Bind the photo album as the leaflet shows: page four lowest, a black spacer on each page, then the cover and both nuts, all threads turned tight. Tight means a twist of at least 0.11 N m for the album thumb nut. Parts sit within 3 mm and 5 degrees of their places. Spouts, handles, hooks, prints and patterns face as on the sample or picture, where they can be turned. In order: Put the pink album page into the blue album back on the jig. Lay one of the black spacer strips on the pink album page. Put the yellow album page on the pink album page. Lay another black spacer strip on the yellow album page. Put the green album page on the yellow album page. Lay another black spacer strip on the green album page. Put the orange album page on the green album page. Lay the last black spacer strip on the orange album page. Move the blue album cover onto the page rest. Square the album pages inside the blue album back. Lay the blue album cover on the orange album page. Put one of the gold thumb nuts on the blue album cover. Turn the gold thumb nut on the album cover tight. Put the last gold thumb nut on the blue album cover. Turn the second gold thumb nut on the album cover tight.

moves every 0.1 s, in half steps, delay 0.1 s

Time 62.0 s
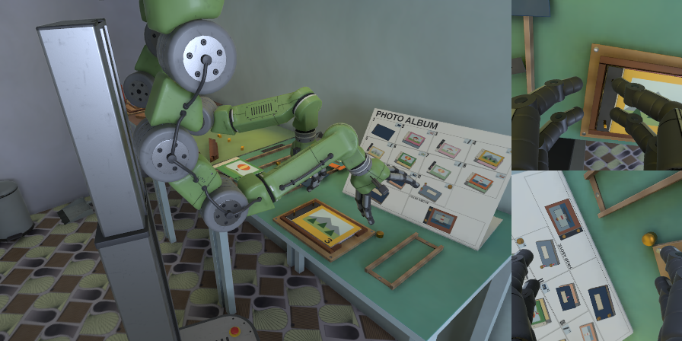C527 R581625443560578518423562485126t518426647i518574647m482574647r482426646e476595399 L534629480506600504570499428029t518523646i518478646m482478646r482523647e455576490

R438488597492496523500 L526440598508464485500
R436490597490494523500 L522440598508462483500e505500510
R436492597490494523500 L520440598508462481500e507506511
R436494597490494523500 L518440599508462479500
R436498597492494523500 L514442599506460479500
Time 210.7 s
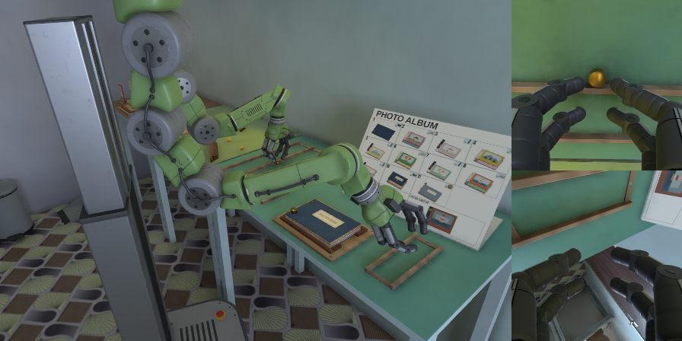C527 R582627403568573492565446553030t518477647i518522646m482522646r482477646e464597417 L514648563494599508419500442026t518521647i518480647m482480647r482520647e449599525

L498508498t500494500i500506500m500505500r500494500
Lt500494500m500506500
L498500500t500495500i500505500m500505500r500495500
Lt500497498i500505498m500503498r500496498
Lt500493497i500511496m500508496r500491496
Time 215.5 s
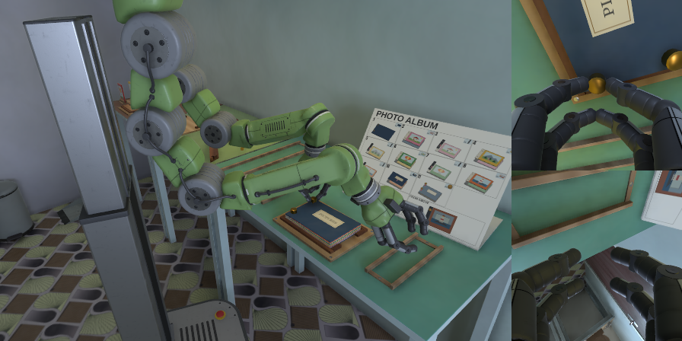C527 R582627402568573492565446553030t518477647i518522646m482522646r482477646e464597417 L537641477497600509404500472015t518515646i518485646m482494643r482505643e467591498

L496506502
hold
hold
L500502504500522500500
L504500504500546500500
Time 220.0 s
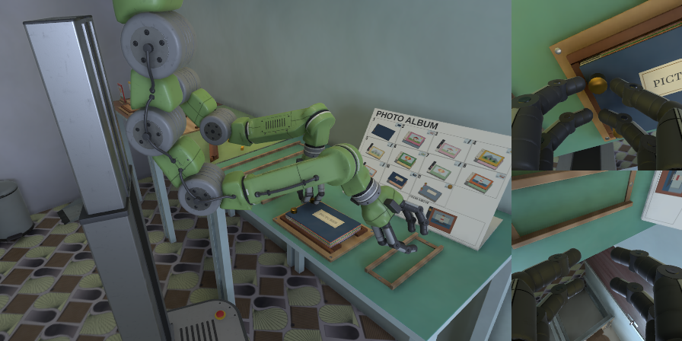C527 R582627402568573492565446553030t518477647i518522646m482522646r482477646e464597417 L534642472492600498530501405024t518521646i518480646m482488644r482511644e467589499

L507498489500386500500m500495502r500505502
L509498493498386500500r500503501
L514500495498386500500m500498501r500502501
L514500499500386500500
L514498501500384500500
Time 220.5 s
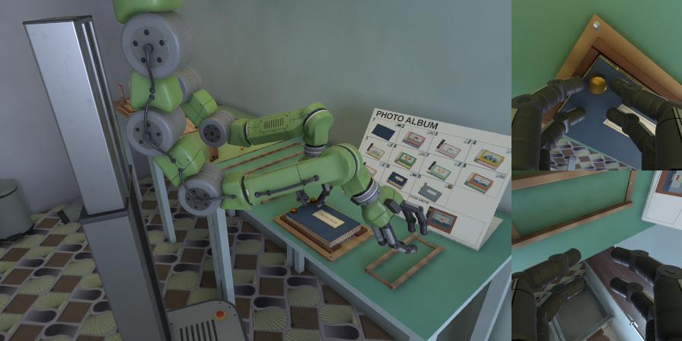C527 R582627402568573492565446553030t518477647i518522646m482522646r482477646e464597417 L537642469498600492597500475025t518520647i518480646m482480647r482519646e466591500

L512498503500386500500
L511498507500386500500
L509498511500386500500
L509498513500386500500
L505500514500386500500
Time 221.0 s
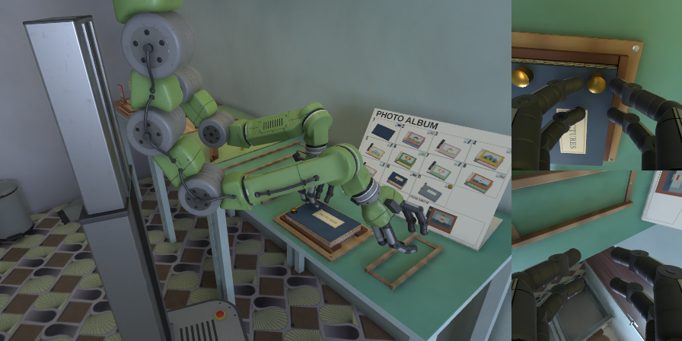C527 R582627402568573492565446553030t518477647i518522646m482522646r482477646e464597417 L541641470506600494572500570025t518520647i518480646m482480647r482520647e465591500

L504500516500386500500
L500498516500386500500
L498498518500386500500
L494498517500386500500
L492498515500386500500
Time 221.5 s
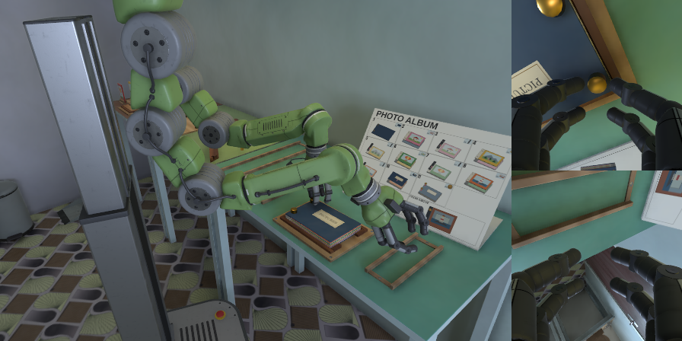C527 R582627402568573492565446553030t518477647i518522646m482522646r482477646e464597417 L542642474508600502479500598025t518520647i518480646m482480647r482520647e465592499

L487498513500386500500
L485500512500386500500
L485502510500386500500
L483502506500386500500
L482500504500390500500t500497500i500503500m500503500r500497500
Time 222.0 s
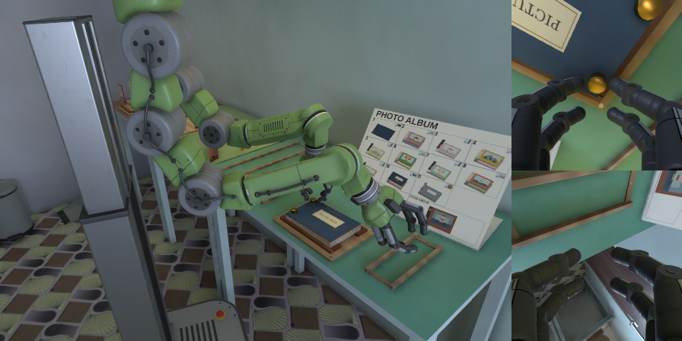C527 R582627402568573492565446553030t518477647i518522646m482522646r482477646e464597417 L539642477503600508406500533025t518520647i518480646m482480647r482520647e466591499

L484498502500408500500t500495500i500505500m500505500r500495500
L490498501500432500500t500495500
L494498501500464500500t500495500i500505500m500505500r500495500
L496498500500486500500t500497499i500503499m500503499r500497499
Lt500493497i500509497m500508497r500492497
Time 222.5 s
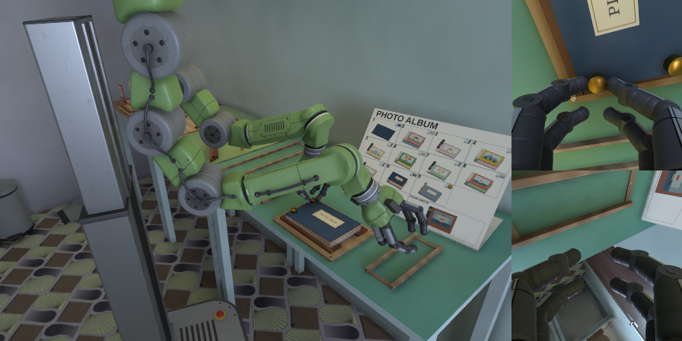C527 R582627402568573492565446553030t518477647i518522646m482522646r482477646e464597417 L536642477497600508407500464018t518517647i518484647m482485647r482515647e466591499

Lt500489495i500515494m500513494r500487494
L498500500500506500500t500489495i500516493m500513494r500487494
L502498502500524500500t500488495i500517493m500510496r500490496
L504498502500548500500
L508498501500576500500
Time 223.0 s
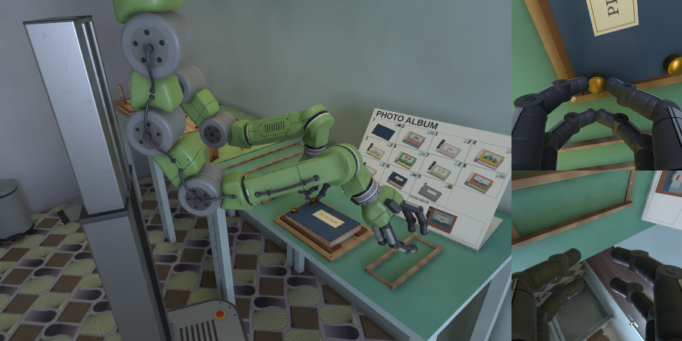C527 R582627402568573492565446553030t518477647i518522646m482522646r482477646e464597417 L536642477497600508405500469015t518515646i518485646m482494643r482506643e466591499

L512498501500600500500
L512498499500612498500
L512498495500614498500
L509498493500614500500
L509498491500614500500
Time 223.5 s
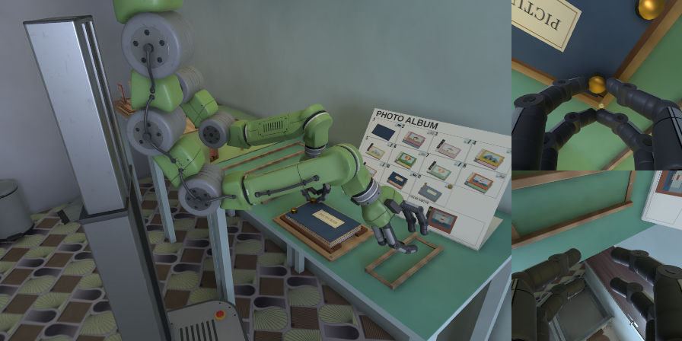C527 R582627402568573492565446553030t518477647i518522646m482522646r482477646e464597417 L540642477505600508414500551015t518515646i518485646m482494643r482506643e465591499

L507498487500614500500
L503498488500614500500
L501498486500614500500
L497500486500612500500
L493498487500614500500
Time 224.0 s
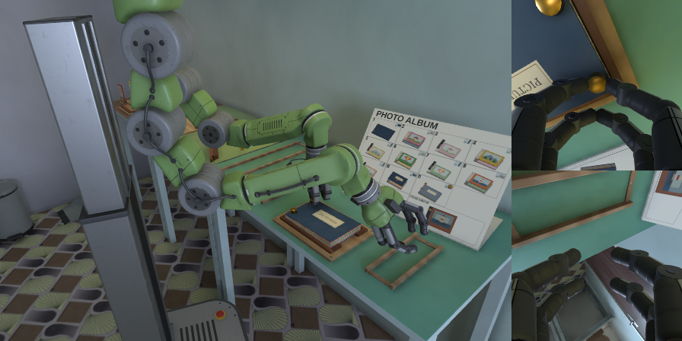C527 R582627402568573492565446553030t518477647i518522646m482522646r482477646e464597417 L542642473508600500499500600015t518515646i518485646m482494643r482506643e465591499

L491498489500614500500e500504502
L489500491500614500500e502504502
L485498492500614500500e502500502
L483498496500614500500e502496502
R498498502 L484500498500614500500e502496500
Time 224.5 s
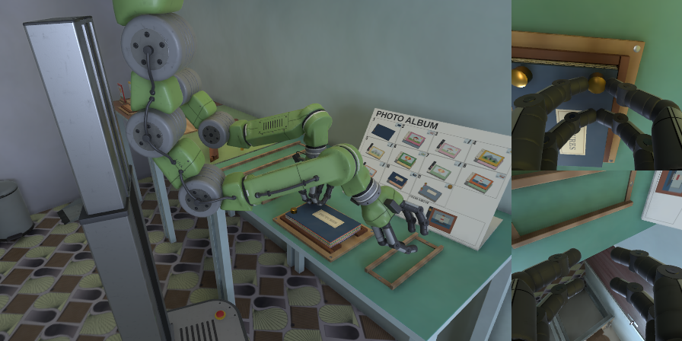C527 R582627402568573492565446553030t518477647i518522646m482522646r482477646e464597417 L540642469505600493584500554015t518515646i518485646m482494643r482506643e465591500

L482498502500614500500e504496500
L482498504500616500500e504496500
L483500508500616500500e504496500
L485498510500614500500e506496499
L487498513500614500500
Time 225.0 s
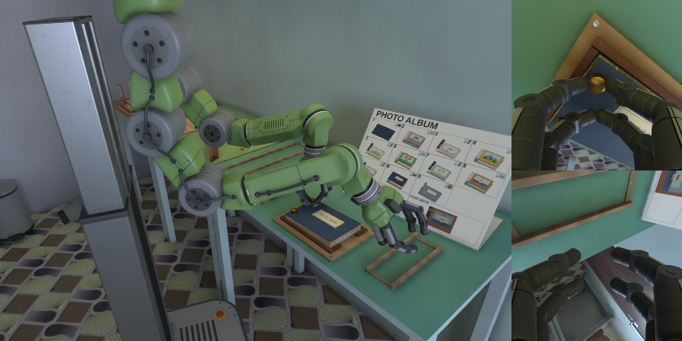C527 R582627402568573492565446553030t518477647i518522646m482522646r482477646e464597417 L536642469496600493590500456015t518515646i518485646m482494643r482506643e466591500

L490500515500614500500
L492500517500614500500
L494498517500614500500
L498498518500614500500
L500500516500612500500
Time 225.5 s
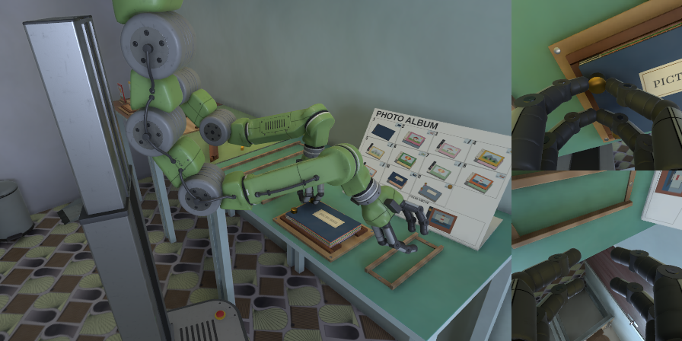C527 R582627402568573492565446553030t518477647i518522646m482522646r482477646e464597417 L533642473491600499511500401015t518515646i518485646m482494643r482506643e467589499

L501500514500592500500
L501498510500566500500t500491497i500513495m500506498r500494498
L501498506500536500500t500497499i500505498m500502499r500498499
L498498502500514500500t500501500i500499500m500499500r500501500
Lt500501500i500499500m500499500r500501500
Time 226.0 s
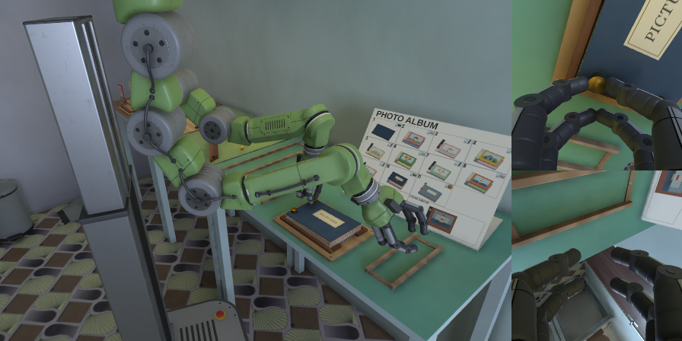C527 R582627402568573492565446553030t518477647i518522646m482522646r482477646e464597417 L534642476493600505444500417015t518516647i518485646m482494644r482506644e467588499

Lt500502500i500498500m500498500r500502500
Lt500502500i500498500m500498500r500502500
Lt500504500i500497500m500496500r500504500
Lt500502500m500497500r500503500
Lm500493502r500508502
Lm500492502r500508502
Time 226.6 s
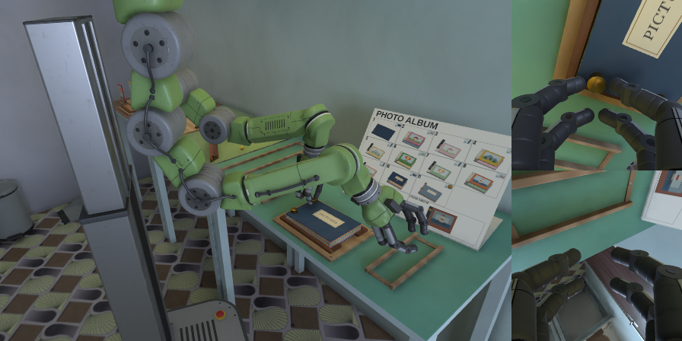C527 R582627402568573492565446553030t518477647i518522646m482522646r482477646e464597417 L534642476493600505443500418024t518520647i518480647m482489644r482510644e467588499

L498498502500496498500m500492502r500508502
L496498498500478498500
L493498495500454500500m500497501r500503501
L495498490500422500500m500498501
L495498488500400500500
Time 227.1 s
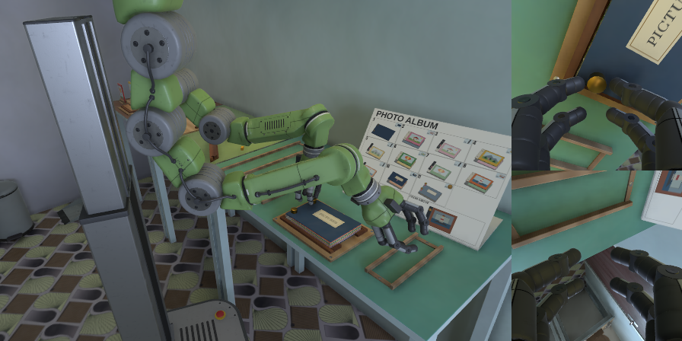C527 R582627402568573492565446553030t518477647i518522646m482522646r482477646e464597417 L534642475493600504456500410025t518520647i518480647m482481646r482519646e466588499

L497498486500388500500
L499498486498386500500r500501500
L505498487500386500500
L507498487500386500500
L509498489500386500500
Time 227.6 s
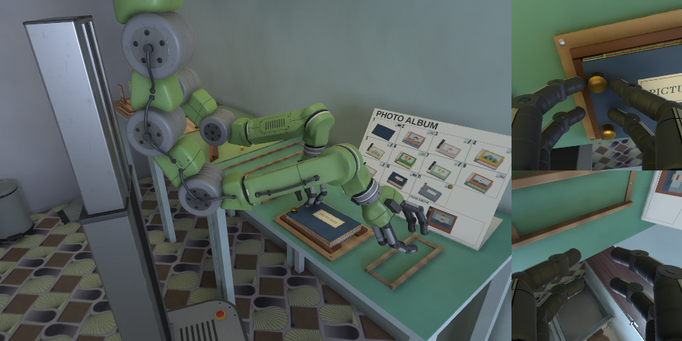C527 R582627402568573492565446553030t518477647i518522646m482522646r482477646e464597417 L534642471492600496548500412025t518520647i518480647m482480647r482520646e467589499

L509500493500386500500
L512498495500386498500
L512498497500386498500
L512498501500386500500
L513498505500386500500
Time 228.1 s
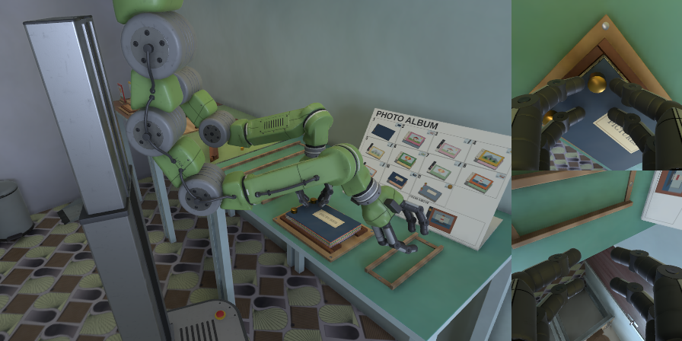C527 R582627402568573492565446553030t518477647i518522646m482522646r482477646e464597417 L538642469500600492600500495025t518520647i518480647m482480647r482521646e466591500

L513500509500386500500
L511500509500386500500
L509498511500386500500
L505498514500386500500
L504498518500386498500
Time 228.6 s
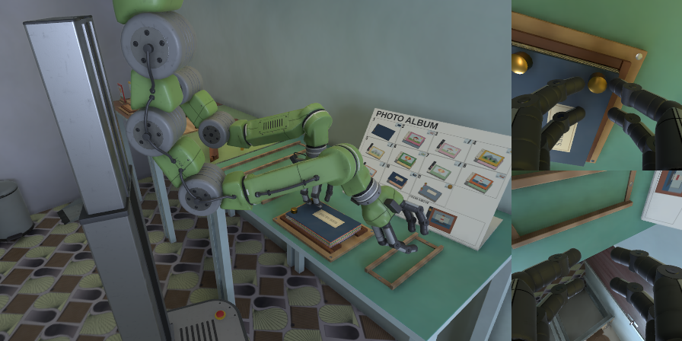C527 R582627402568573492565446553030t518477647i518522646m482522646r482477646e464597417 L541642471507600496557500582025t518520647i518480647m482480647r482521646e465591500

L500498518500386498500
L496498517500386500500
L493498515498386500500
L492498515500386500500
L490500515500386500500
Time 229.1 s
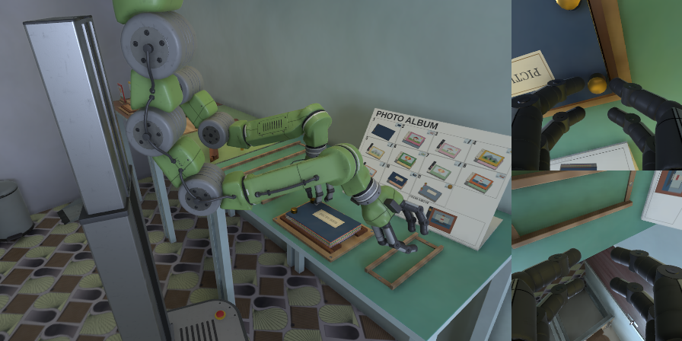C527 R582627402568573492565446553030t518477647i518522646m482522646r482477646e464597417 L542642475508600503460500592025t518520647i518480647m482480647r482521646e465592499

L487500511500386500500
L483502510500386500500
L483500506500386500500
L482500504500390500500t500497500i500503500m500503500r500498500
L486498501500410500500t500495500i500505500m500505500r500496500
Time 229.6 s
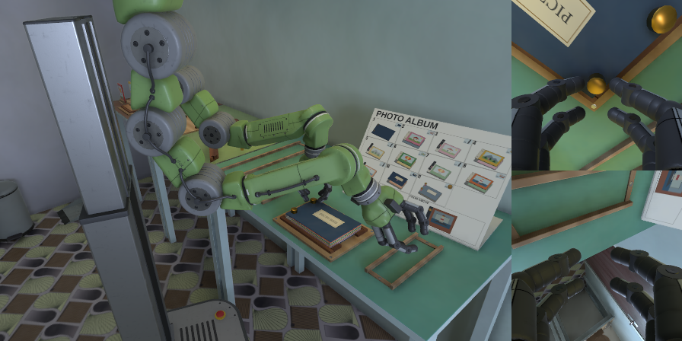C527 R582627402568573492565446553030t518477647i518522646m482522646r482477646e464597417 L538642478501600509401500514025t518520647i518480647m482480647r482521646e466591499

L488498501500434500500t500495500i500505500m500505500r500496500
L492498501500464500500t500495500i500505500m500505500r500495500
Lt501500500i500501500r500495500
L498500500500498500500t500496499i500506498m500504499r500497499
Lt500492496i500512495m500509496r500492496
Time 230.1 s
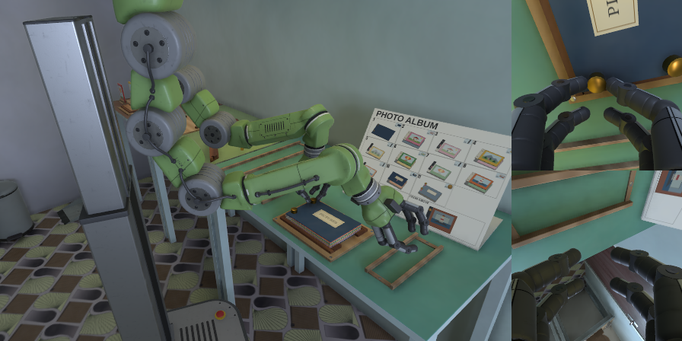C527 R582627402568573492565446553030t518477647i518522646m482522646r482477646e464597417 L536642477497600508407500464017t518516647i518483647m482486647r482515646e466591499

Lt500487495i500518493m500514493r500487494
L498498502500504500500t500488495i500517493
L500498502500522500500t500487495i500518493m500508496r500492497
L504498504500548500500
L508498501500578498500
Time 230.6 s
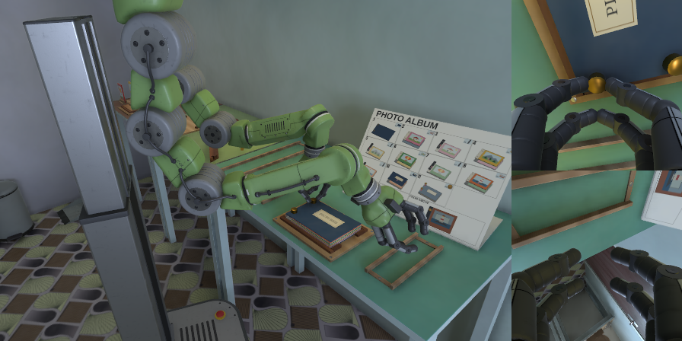C527 R582627402568573492565446553030t518477647i518522646m482522646r482477646e464597417 L536642477497600508405500470015t518515647i518485646m482495642r482507643e467591499

L512500501500600498500
L514500499500610500500
L514498495500614500500
L511498491500614500500
L509500489500614500500
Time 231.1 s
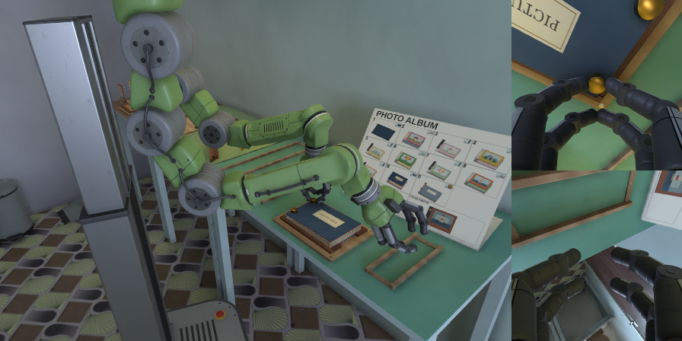C527 R582627403568573492565446553030t518477647i518522646m482522646r482477646e464597417 L540642477504600508415500552014t518515647i518485646m482495642r482507643e466591499

L507500487500614500500
L503498486500614500500
L499498486500614500500
L497500486500614500500
L493500487498612500500
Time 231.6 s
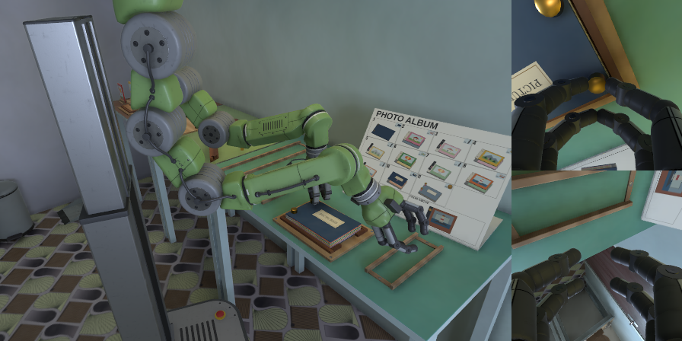C527 R582627402568573492565446553030t518477647i518522646m482522646r482477646e464597417 L542642473508600501500499600014t518515647i518485647m482495642r482507643e465591499

L491498487498612500500
Re502498500 L487498489500614498500e502506502
L485500492500614498500
L483500494500614500500
L482498498500614500500
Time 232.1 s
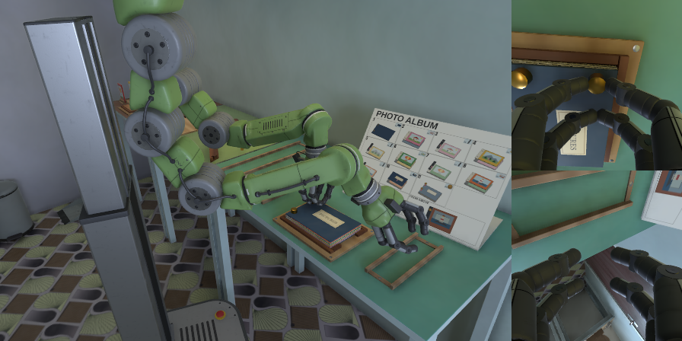C527 R582627402568573492565446553030t518477647i518522646m482522646r482477646e464597417 L540642470505600493585500553014t518515647i518485647m482495642r482507643e465592500

L482498500500614500500
L482500504500614500500
L483500508500614500500
L483498510500614500500
L485500514500614500500
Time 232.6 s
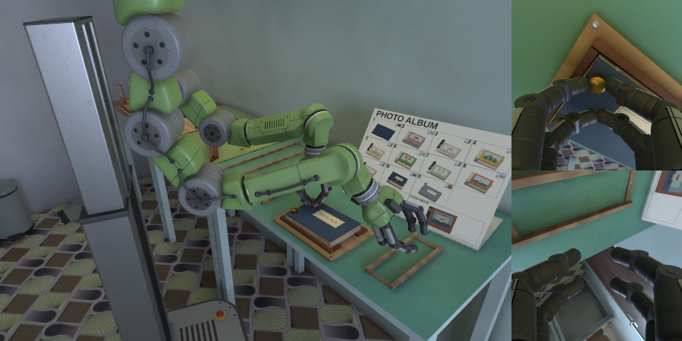C527 R582627402568573492565446553030t518477647i518522646m482522646r482477646e464597417 L536642469496600493590500456014t518515647i518485647m482495642r482507643e466590500

L490500515500614500500
L492498517500614500500
L494498517500614500500
L498500518500614500500
L500500518500610500500
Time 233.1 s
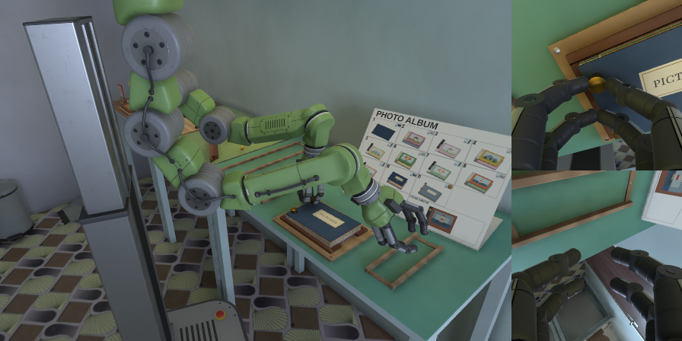C527 R582627402568573492565446553030t518477647i518522646m482522646r482477646e464597417 L533642473491600499510500401014t518515647i518485647m482495642r482507643e466588499

L501500514500592500500
L503500510500568500500t500491496i500513495m500505498r500495498
L501498506500536500500t500497499i500505499m500502500r500498500
Lt500501500i500499500m500499500r500501500
Lt500501500m500499500r500501500
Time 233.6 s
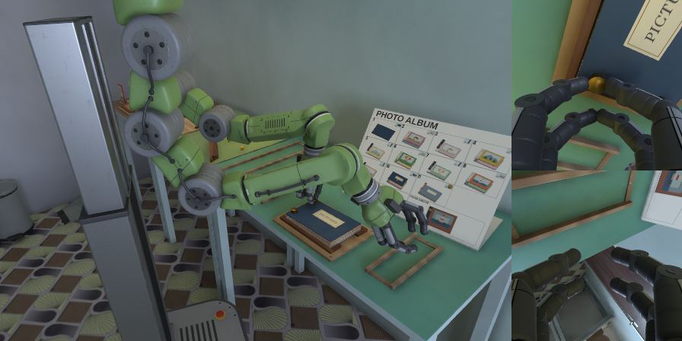C527 R582627402568573492565446553030t518477647i518522646m482522646r482477646e464597417 L534642476493600505443500418015t518515647i518485647m482494643r482507643e466586499

Lt500501500i500498500m500498500r500502500
Lt500502500i500498500m500498500r500503500
Lt500504500i500496500m500496500r500504500
hold
Li500498500m500493502r500506502
Lm500492503r500507503
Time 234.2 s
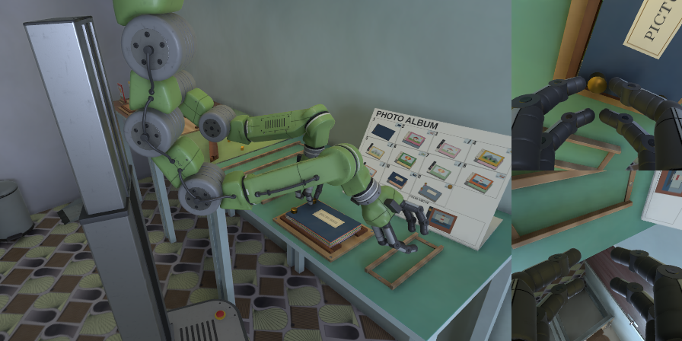C527 R582627402568573492565446553030t518477647i518522646m482522646r482477646e464597417 L534642476493600505443500418024t518520647i518480647m482490643r482511643e466586499

L498498500500498500500m500492503r500507503
L496498498500478500500
L496496496500454498500m500496501r500503501
L495496492500424498500
L495498486498400500500
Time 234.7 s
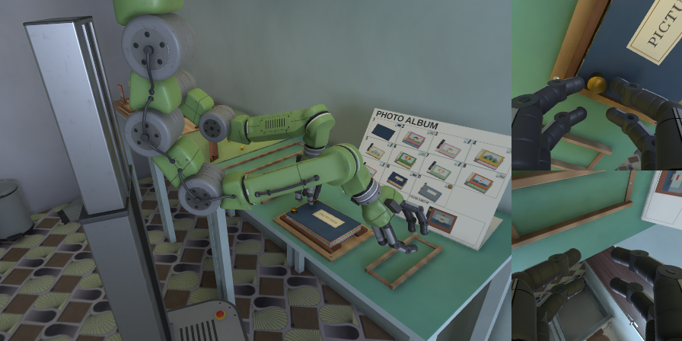C527 R582627402568573492565446553030t518477647i518522646m482522646r482477646e464597417 L534642475492600504456500410026t518521647i518479647m482481646r482519646e466586499

L496500484498388500500
L499498486500386500500
L503498488500386500500
L505498487500388500500
L507500491500388500500
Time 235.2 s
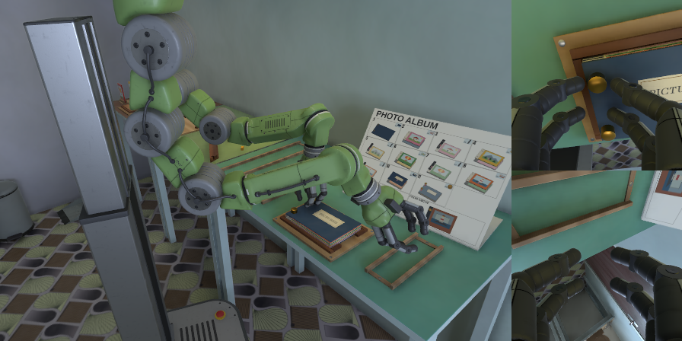C527 R582627402568573492565446553030t518477647i518522646m482522646r482477646e464597417 L534642471493600496548500412026t518521647i518479647m482480647r482520647e466589499

L509500491500386500500
L514498495500386500500
L514498497500386500500
L514498503500386500500
L513498505500386500500
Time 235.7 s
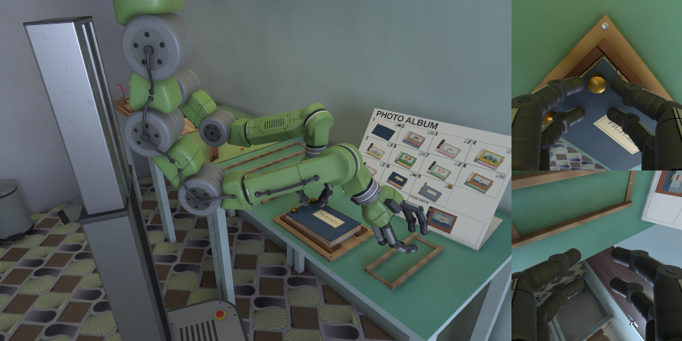C527 R582627402568573492565446553030t518477647i518522646m482522646r482477646e464597417 L538642469499600492600500494026t518521647i518479647m482480647r482520647e466590500

L513498507500386498500
L509500509500386498500
L507498511500386500500
L506498515500388500500
L504498516500388500500
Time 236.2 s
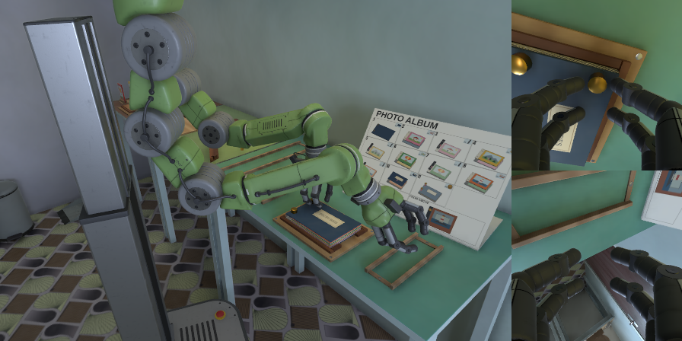C527 R582627402568573492565446553030t518477647i518522646m482522646r482477646e464597417 L541642471507600496549500587026t518521647i518479647m482480647r482520647e465592500

L502500516500386500500
L498500516500386500500
L494498517500386500500
L492498515500386500500
L490498515500388500500
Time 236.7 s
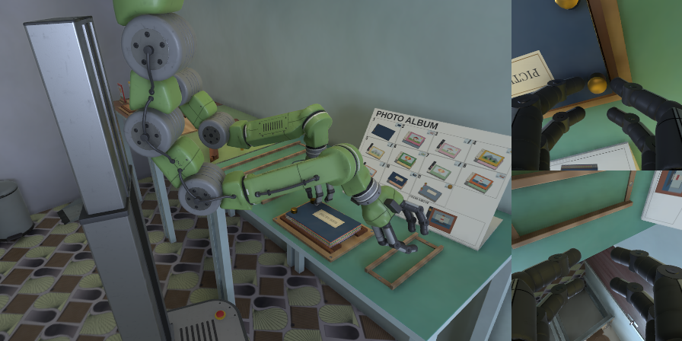C527 R582627402568573492565446553030t518477647i518522646m482522646r482477646e464597417 L542642475507600504461500592026t518521647i518479647m482480647r482520647e465592499

L485500514500386500500
L483502510500386498500
L483500506500388498500
L484498504500392500500t500496500i500504500m500503500r500497500
L486498501500410500500t500494500i500506500m500505500r500495500
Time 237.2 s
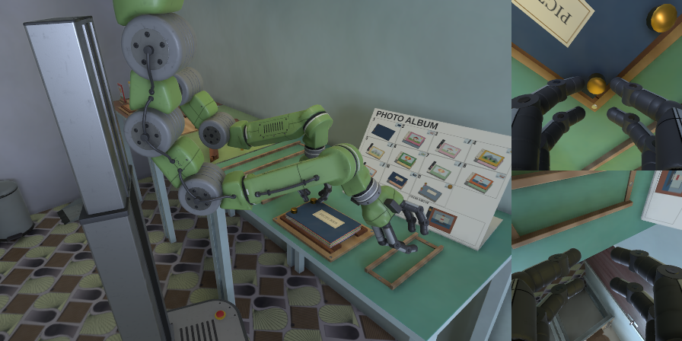C527 R582627402568573492565446553030t518477647i518522646m482522646r482477646e464597417 L538642478502600509401500516026t518521647i518480647m482480647r482520647e466592499

L488500499500432500500t500494500r500495500
L492500499500462500500t500495500i500505500m500505500r500495500
Lt500496499i500505498m500504499r500496499
Lt500492496i500512495m500509496r500491496
Lt500488494i500517492m500513493r500486493
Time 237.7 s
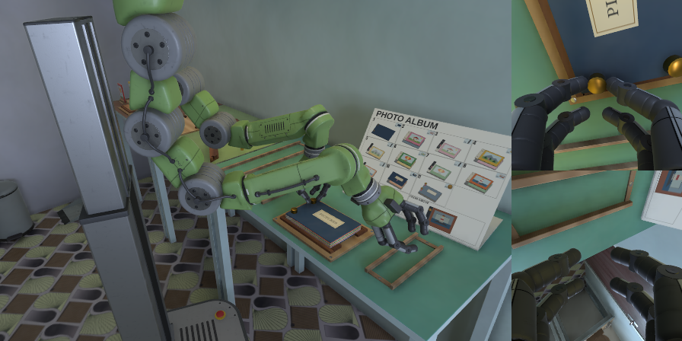C527 R582627402568573492565446553030t518477647i518522646m482522646r482477646e464597417 L536642477497600508406500466017t518516648i518483647m482486646r482514647e467591499

Lt500489495i500516493m500510495r500489495
L498498502500504500500i500517493m500507497r500493497
L500498502498522500500t500491496i500514494m500503499r500497498
L504498504498546500500t500494498i500509497m500498501r500502501
L508498503500578498500t500495499i500507498m500497502r500503502
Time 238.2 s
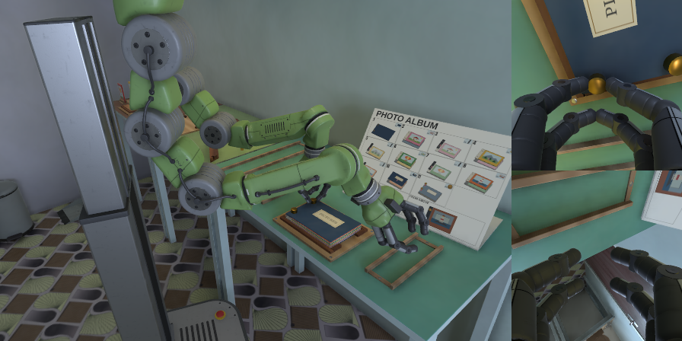C527 R582627402568573492565446553030t518477647i518522646m482522646r482477646e464597417 L537642477497600508404500471015t518515646i518485646m482493643r482506643e467591499

L512498501500600498500t500495498
L512498497500610500500t500493497i500509497m500500501r500500499
L512498495500614500500t500492497i500511496m500503499r500497499
L511498493500614500500t500491497i500513495m500504498r500496498
L509498489500614500500t500490496i500514494m500505497r500495498
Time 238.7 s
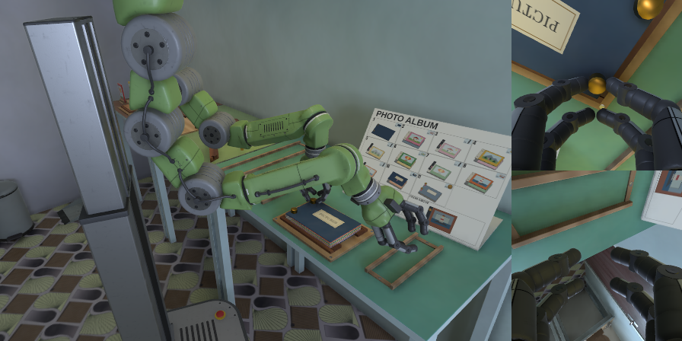C527 R582627402568573492565446553030t518477647i518522646m482522646r482477646e464597417 L540642477504600507415500553016t519516647i518484647m482491644r482507643e466592499

L505498487500612498500t500489495i500516493m500506497r500494497
L503498486500614498500i500517493m500506497
L499498486500614500500i500516493
L497498486500614500500
L493498487500612500500
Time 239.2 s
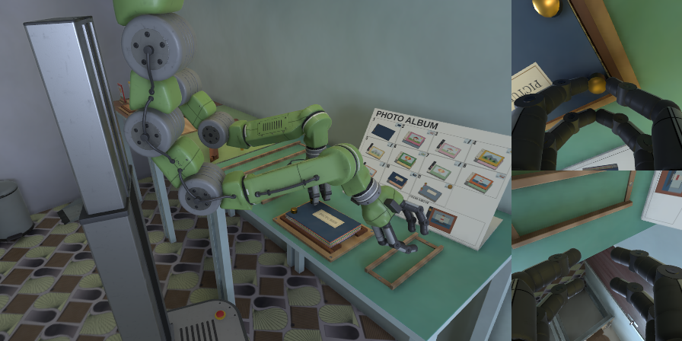C527 R582627402568573492565446553030t518477647i518522646m482522646r482477646e464597417 L542642473509600500501500600015t519515646i518485646m482493643r482506643e465591499

L491496487500614500500
L489496489500614500500
L485498492500612500500
L483498496500614500500
L482496498500614500500
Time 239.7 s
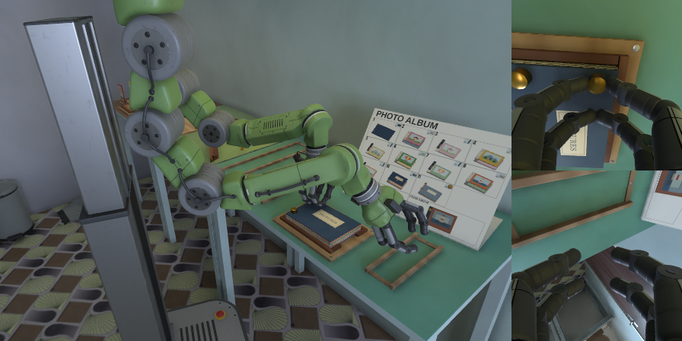C527 R582627402568573492565446553030t518477647i518522646m482522646r482477646e464597417 L540643469504600493590500544015t519515646i518485646m482493643r482506643e465590500

L482496500500614500500
L482498504500614500500
L483498508500614500500
L485498510500614500500
L487498511500614500500
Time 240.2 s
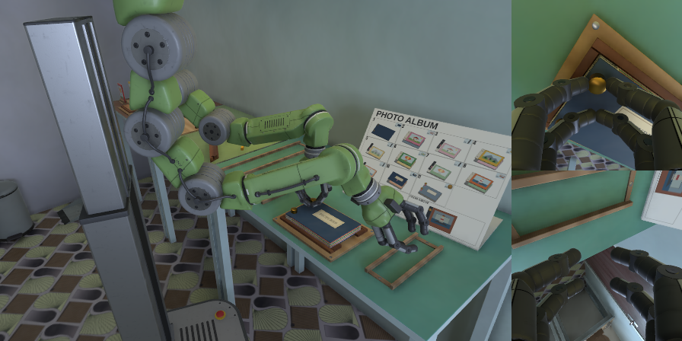C527 R582627402568573492565446553030t518477647i518522646m482522646r482477646e464597417 L536643470496600493590500456015t519515646i518485646m482493643r482506643e466589500

L489496513500614500500
L492496515500612500500
L494496517500614498500
L498498518500614498500
L500498516500610500500e502494498
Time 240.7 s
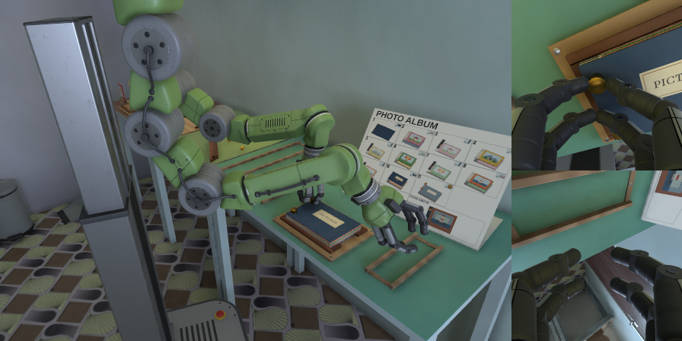C527 R582627402568573492565446553030t518477647i518522646m482522646r482477646e464597417 L534642473492600499510500401015t519515646i518485646m482493643r482506643e466586499

L501496514500590500500e504498498
L503496510500566500500t500492497i501512495m500504498r500496498
L501496506500536500500t500497499i500504498m500501499r500499499
L498496502500514500500t500501500i500499500m500499500r500501500
Lt500501500i500499500m500499500r500501500
